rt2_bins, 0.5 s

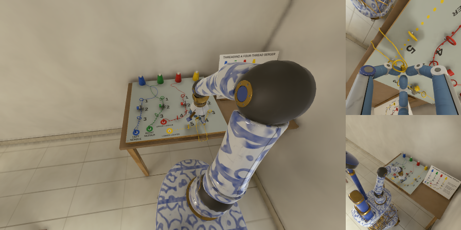R 440 -56 851, 15 -15 -98, 96 24 11, 11, tips 0 -14 133, 12 7 132, -10 6 131. Base. Head -6 51. Camera 15 142 1427, 62 -7 -78, -11 -99 0

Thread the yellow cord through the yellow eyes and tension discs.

0 135 127 127 124 125 137 241 128 128 128 128 128 128 128 128 128 128 128 128 128 128
